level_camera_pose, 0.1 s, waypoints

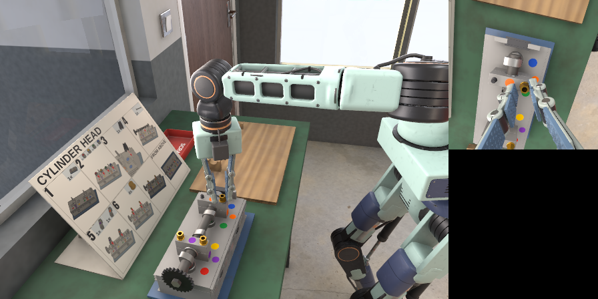R -38 544 626, -1 100 0, 99 1 17, 22. Base. Camera 688, -3 56 83, 100 6 0
R490636406499600500599501517022 B500500500

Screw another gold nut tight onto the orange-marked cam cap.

R490636406499600500599501515001
